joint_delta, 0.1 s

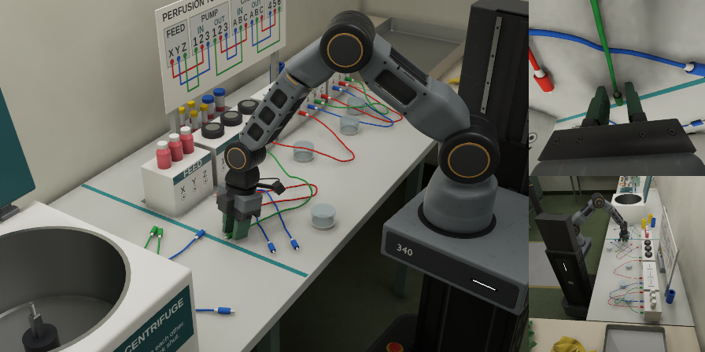R joints 64 45 104 20 27 -72, 297 -412 15, 19 -4 -98, 17 99 0, 27. Torso joints 465. Base. Camera 1169 426 903, -65 -55 -53, -64 77 -2

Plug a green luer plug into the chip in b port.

R500506499506494494473 B500500500
